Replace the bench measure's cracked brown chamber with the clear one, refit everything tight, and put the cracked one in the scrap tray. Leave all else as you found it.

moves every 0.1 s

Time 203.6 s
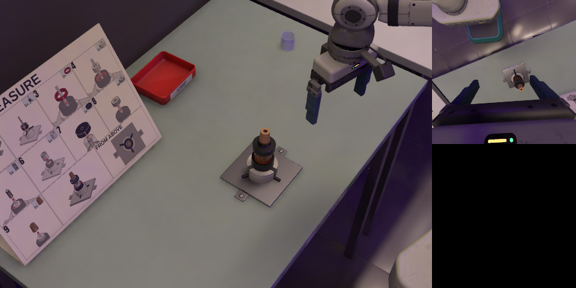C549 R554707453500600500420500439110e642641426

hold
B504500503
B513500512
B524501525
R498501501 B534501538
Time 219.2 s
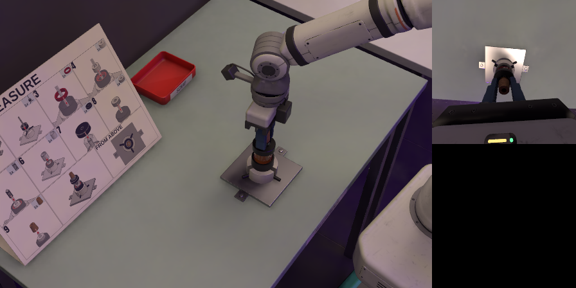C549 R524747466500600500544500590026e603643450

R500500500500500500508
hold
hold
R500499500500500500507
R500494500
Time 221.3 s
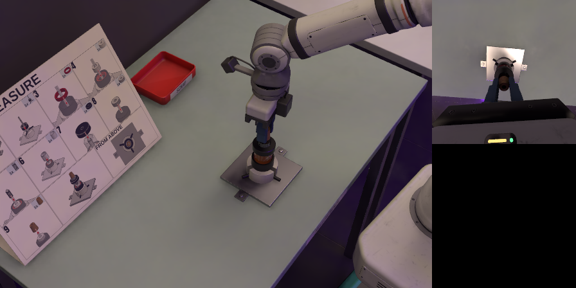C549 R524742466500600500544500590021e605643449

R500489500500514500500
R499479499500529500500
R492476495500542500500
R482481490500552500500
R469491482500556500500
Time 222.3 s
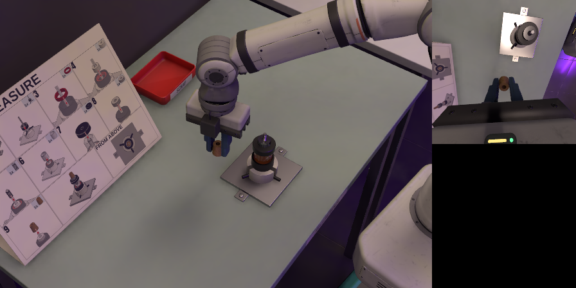C549 R498739450501600500587500450021e585649447

R481549489500557501500
R491554494500557500500
R498552498500557501500
R500548500500554501500
R501535501500539501500
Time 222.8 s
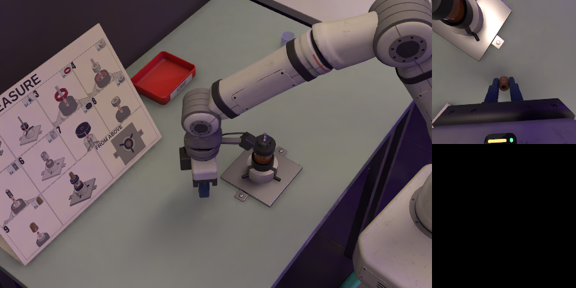C549 R493766447500600500501500400021e570657446

R501523501499523500500
R501514500500510500500
R501509500500503500500
R500504500
hold
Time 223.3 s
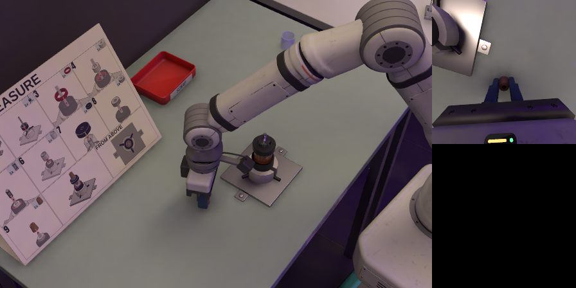C549 R493773447500600500480500402021e567659446

hold
hold
R500500500500500500510
hold
hold
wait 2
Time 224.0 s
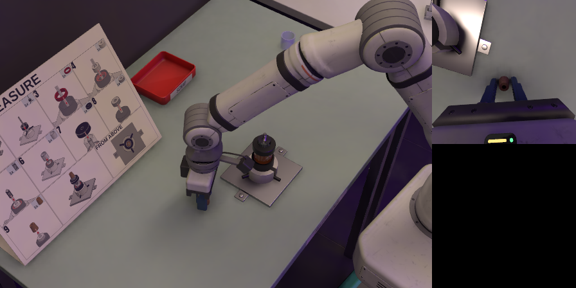C549 R493773447500600500480500402031e567659446

hold
R500496500
R500490500
R500480500500501500500
R500471500500503500500
R500464500500514500500
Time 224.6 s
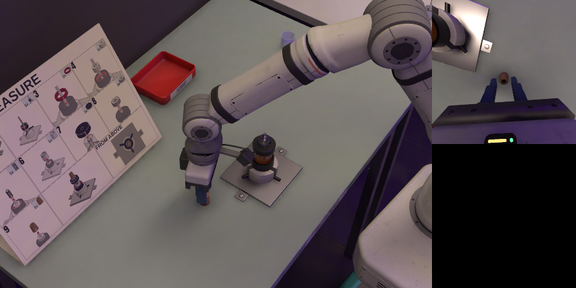C549 R493766447500600500478500402031e570657446

R500459500500531500500
R502457501500545500500
R505457503500553500500
R512460507500556500500
R519464511500557500500
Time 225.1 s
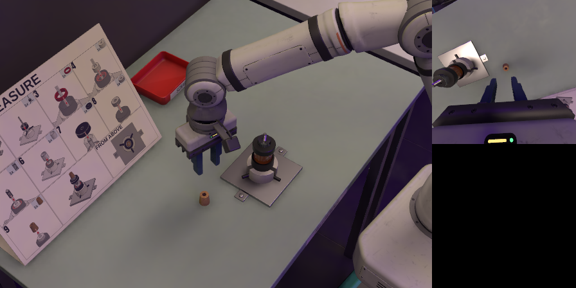C549 R495744449499600500414500449031e582650447

R527472515500557500513
R532481519499557499500
R536489521499557499500
R538494522500557500500
R536497520501557500500
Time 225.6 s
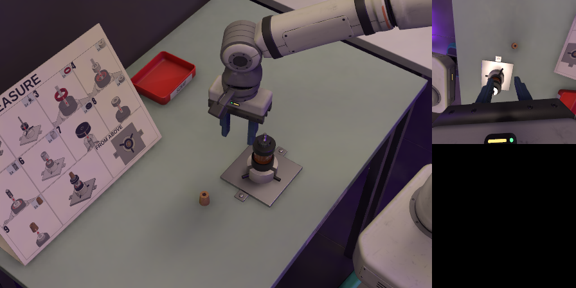C549 R512734459500600500413500550044e599644449

R533499519500557499500
R525505515500555499500
R517513510500551500500
R509520505500539500500
R504524502500521499500
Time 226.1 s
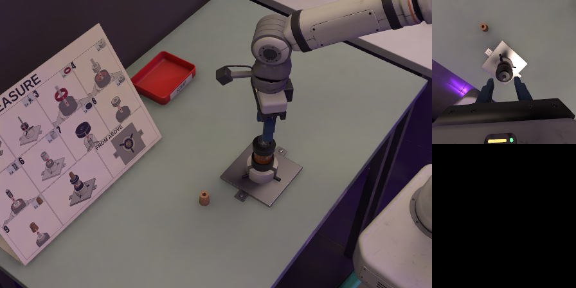C549 R524739466499600500489500599044e607643449

R501523500500508499500
R500518500
R500511500
R500505500
hold
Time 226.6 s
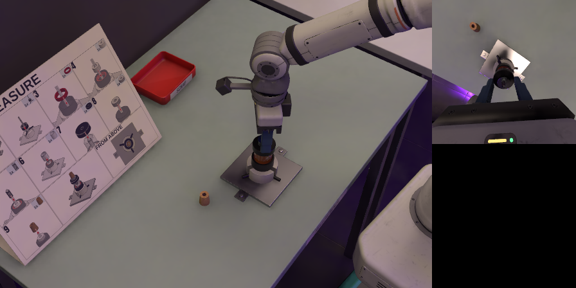C549 R524747466500600500496500600044e603643450

hold
hold
R500499500501500500471
hold
R500500500
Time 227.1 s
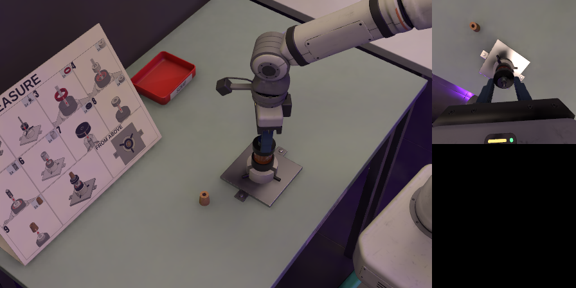C549 R524747466500600501496499600038e603643450

hold
hold
hold
R500500500499487500500
R500500500499463500500
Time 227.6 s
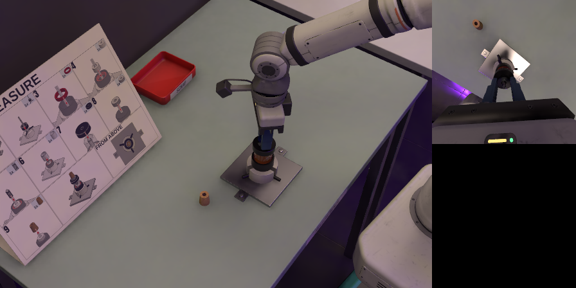C549 R524747466500600500481500598026e603643450

R500500500500446500500
R500500500500441500500
R500500500500440500500
R500500500500440500500
R500500500500440500500
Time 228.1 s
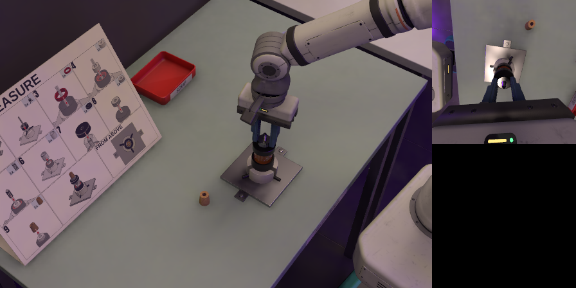C549 R524747466500600500404500529026e603643450

R500500500500440500500
R500500500500439500500
R500500500500439500500
R500500500500440499500
R500500500500440499500
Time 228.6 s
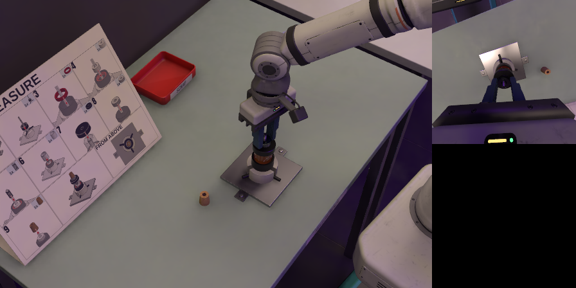C549 R524747466500600500432500427026e603643450

R500500500500440500500
R500500500500440500500
R500500500500440500500
R500500500500439500500
R500500500500439500500
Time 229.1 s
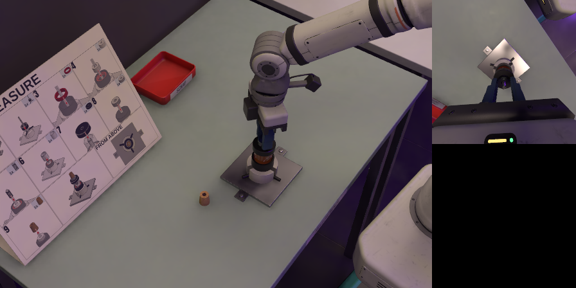C549 R524747466500600499536499407026e603643450

R500500500501440500500
R500500500500440501500
R500500501500440500500
R500500501500440500500
R500500500500440500500
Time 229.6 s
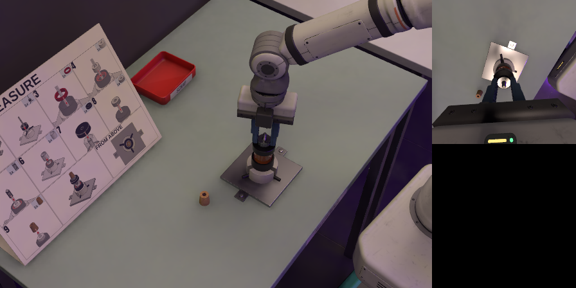C549 R524747466501600500600499502026e603643450

R500500500500440501500
R500500500500439501500
R500500500500439501500
R500500500500440500500
R500500500500453500500
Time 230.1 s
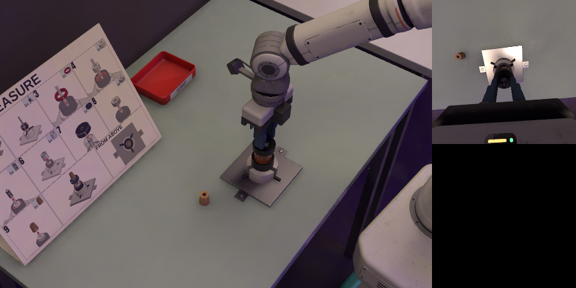C549 R524747466500600500554500584026e603643450

R500500500500477500500
hold
hold
R500500500500500500510
R500500500500500500508
hold
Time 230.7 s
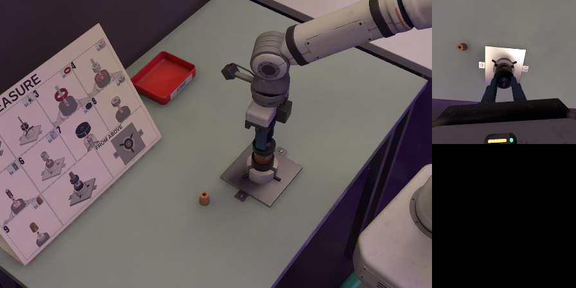C549 R524747466500600500544500590034e603643450

hold
R500499500500504500506
R500499500500524500500
R500500500500547500500
R500500500500558500500
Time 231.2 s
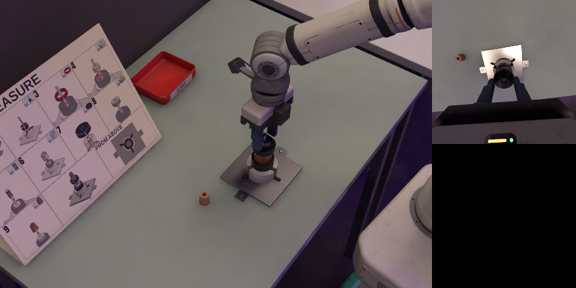C549 R524747466500600500579500561040e603643450

R500500500500560500500
R500500500500560500500
R500500500500560500500
R500500500500560500500
R500500500500560500500
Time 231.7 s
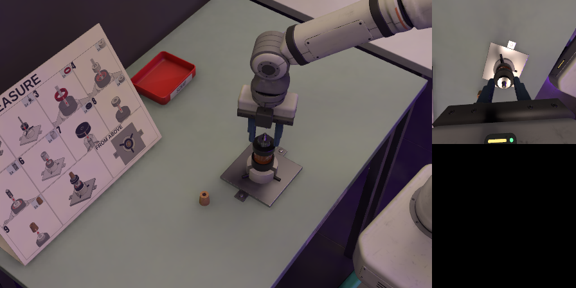C549 R524747466500600500594500466040e603643450

R500500500500560500500
R500500500500560500500
R500499500500560500500
R500499500500560500500
R500500500500561500500
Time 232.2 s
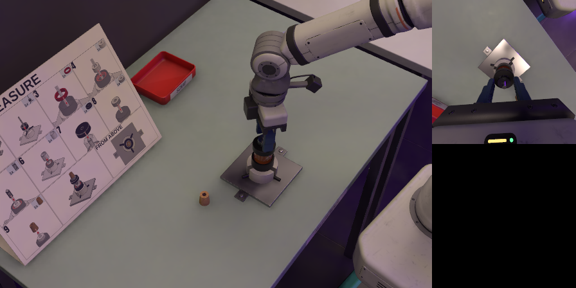C549 R524747466500600500512500401040e603643450

R500500500500561500500
R500500500499560500500
R500500500499560500500
R500500500500560500500
R500500500500560500500
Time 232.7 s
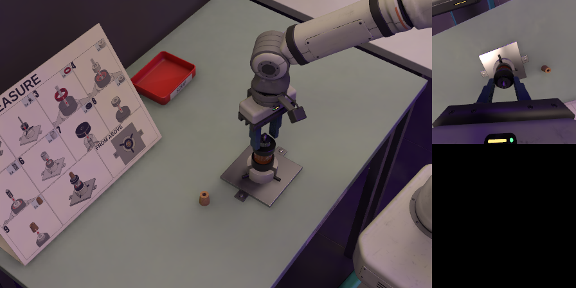C549 R524747466500600500416500446040e603643450

R500500500500560500500
R500500500500560500500
R500500500500560500500
R500499500500560500500
R500499500500560500500
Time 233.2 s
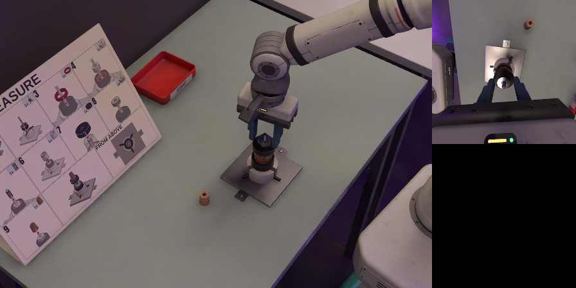C549 R524747466500600500414500552040e603643450

R500500500500560500500
R501500500500560500500
R501500500500556500475
R500500500500536500500
hold
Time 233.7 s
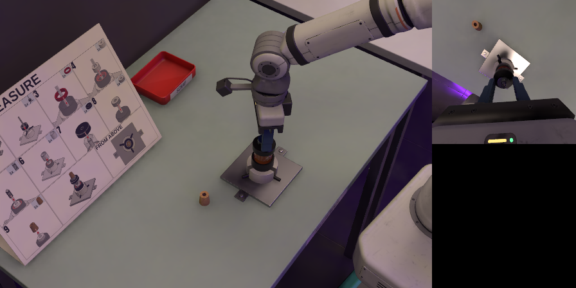C549 R524747466500600500494500600033e603643450

R500500500500502500500
hold
hold
R500499500500496500500
R500499500500475500500
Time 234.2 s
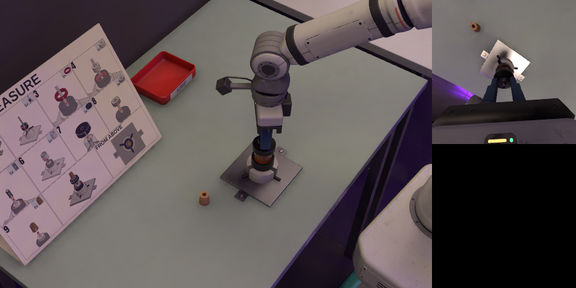C549 R524747466500600500494500600026e603643450

R500499500500453500500
R500499500500442500500
R500499500500440500500
R500499500500440500500
R500499500500440501500
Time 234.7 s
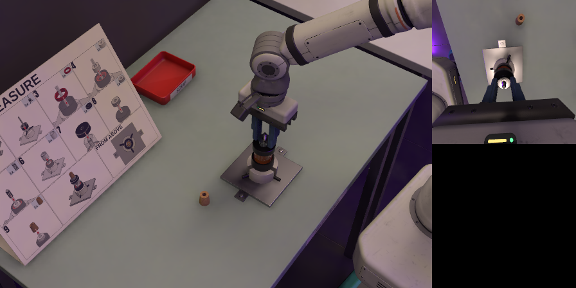C549 R524747466500600500413500549026e603643450

R500499500500439501500
R500499500500439500500
R500499500500440500500
R500499500500440500500
R500499500500440500500
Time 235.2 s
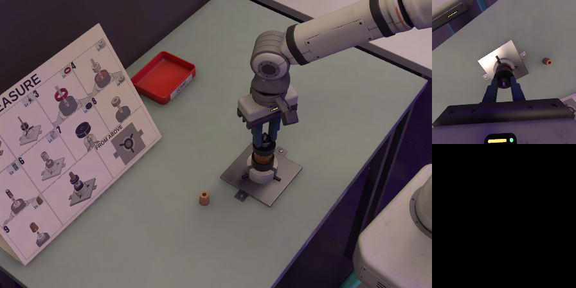C549 R524747466500600500418500443026e603643450

R500500500500440500500
R500500500500440500500
R500499500500440500500
R500499500500440500500
R500499500500439500500
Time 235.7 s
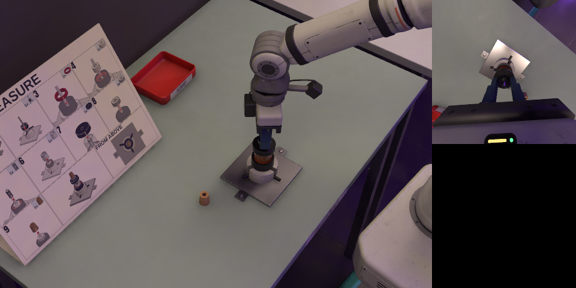C549 R524747466500600500514500401026e603643450

R500499500500439500500
R500499500500440500500
R500499500500440501500
R500499500500440501500
R500499500500440500500
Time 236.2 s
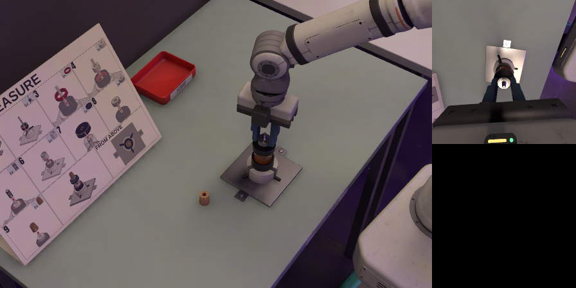C549 R524747466500600500595500469026e603643450

R500499500500440500500
R500499500500439500500
R501499500500439501500
R500499500500440501500
R500499500500444500500
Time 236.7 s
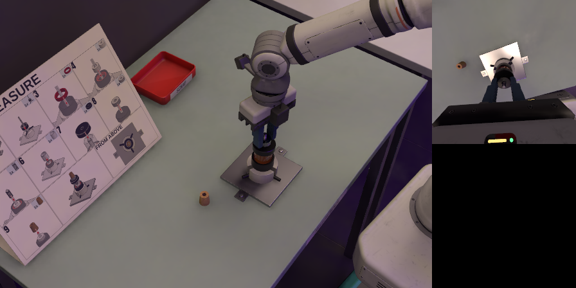C549 R524746466500600500569500572026e603643450

R500500500500464500500
hold
hold
hold
R500499500500500500510
R500499500500500500508
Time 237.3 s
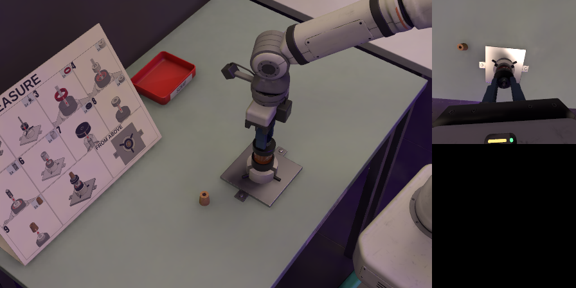C549 R524746466500600500544500590026e603643450

hold
hold
R500500500500513500506
R500500500500537500500
R500500500500554500500
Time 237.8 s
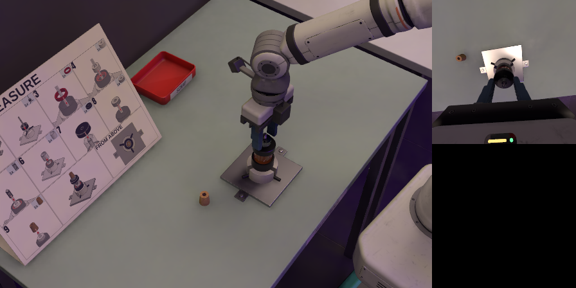C549 R524746466500600500572500569040e603643450

R500500500500559500500
R500500500500560500500
R500500500500560500500
R500500500500560500500
R500500500500560499500
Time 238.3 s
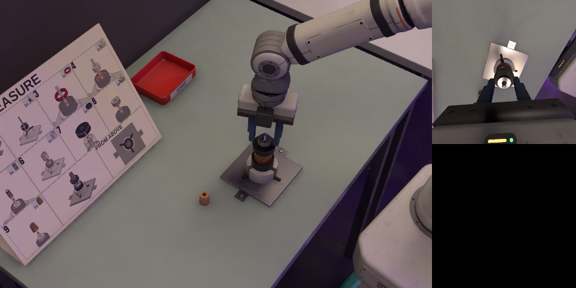C549 R524746466500600500594500466040e604643450

R500500500500560499500
R500500500500560500500
R501499500500561500500
R501499500500561500500
R500500500500560500500
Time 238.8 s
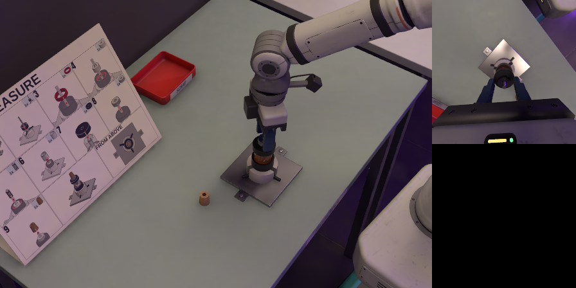C549 R524746466500600500511500401040e604643450

R500500500500560500500
R500500500500560500500
R500500500500560500500
R500500500500560500500
R500500500500560500500
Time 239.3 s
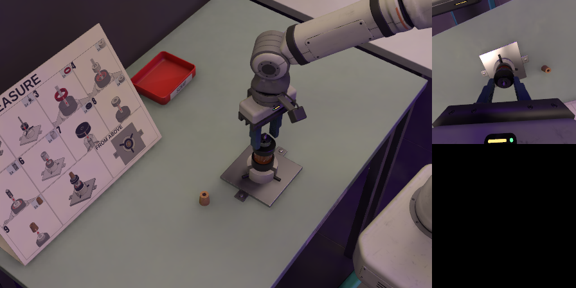C549 R524746466500600500416500446040e603643450

R500500500500560500500
R500500500500560500500
R500499500500560501500
R500499500500560501500
R500500500500560500500
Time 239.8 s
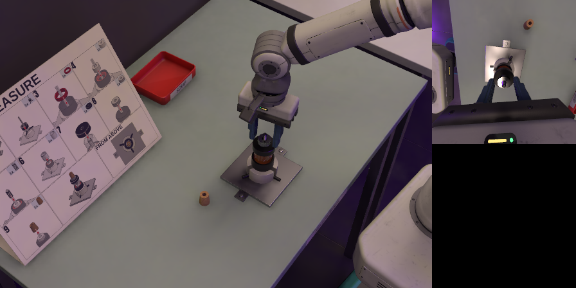C549 R524746466500600500414500552040e604643450

R500500500500560500500
R500500500500560500500
R500500500500560500500
R500500500500547500475
R500500500500524500500
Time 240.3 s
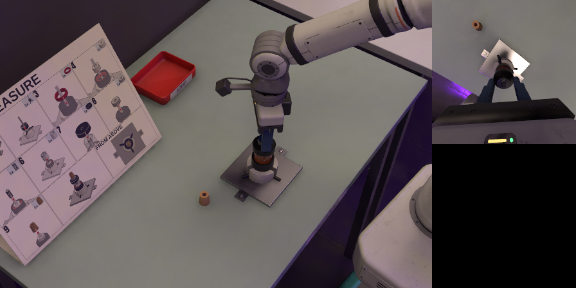C549 R524746466500600500494500600040e603643450

hold
hold
hold
hold
R500500500500487500500
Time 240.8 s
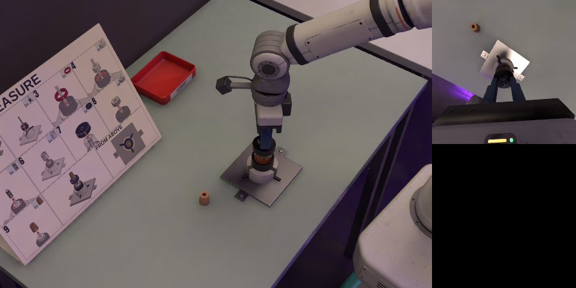C549 R524746466500600500494500600027e603643450

R500500500500465500500
R500500500500449500500
R500500500500444500500
R500500500500444500500
R500500500500444500500
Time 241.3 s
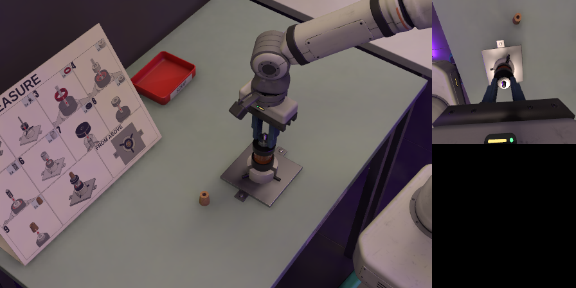C549 R524746466500600500416500554027e604643450

R500500500500444500500
R500500500500444500500
R500500500500444500500
R500500500500443500500
R500500500500443500500
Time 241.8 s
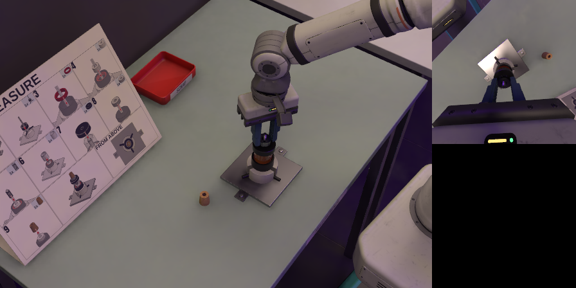C549 R524746466500600500411500455027e604643450

R500500500500444500500
R500500500500444500500
R500500500500443500500
R500499500500443500500
R500499500500444500500
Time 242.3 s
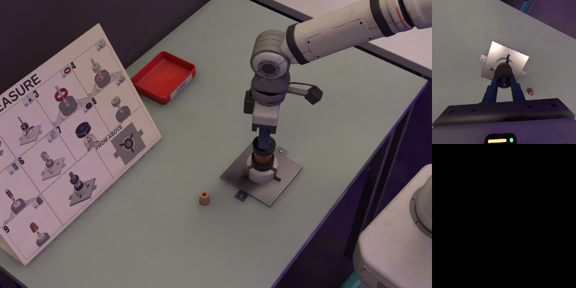C549 R524746466500600500494500400027e604643450

R500500500500444500500
R500500500500444500500
R500499500500444500500
R500499500500443500500
R500498500500456500500
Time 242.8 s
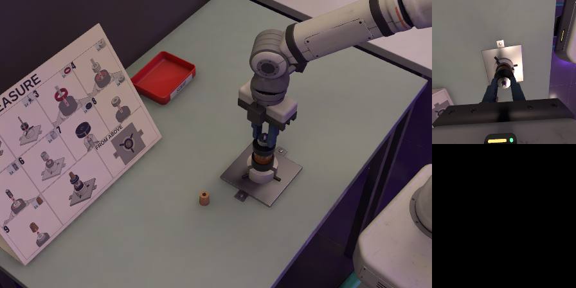C549 R524746466501600500582499443027e603643450

R500495500500478500500
R500494500
hold
hold
hold
R500489500500506500500
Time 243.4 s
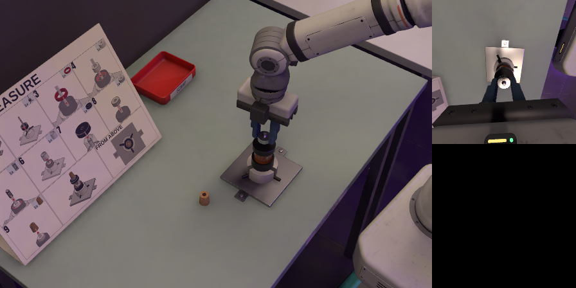C549 R524744466501600500588499452027e604643450

R500479501500513501500
R498473504500519500500
R493474509500523500500
R483484521500525500500
R475497532500525500500
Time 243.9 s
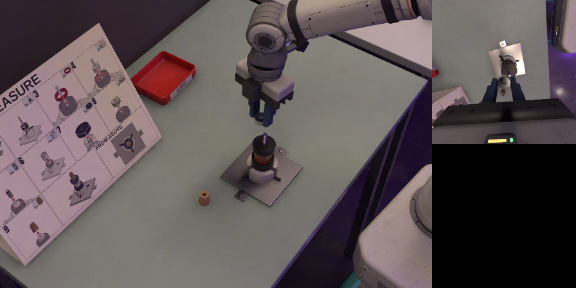C549 R519733472500600500562500422027e601644452

R470508539500525500500
R469516539501525500500
R474528534501525500500
R480540526500525500500
R488549516500525500500
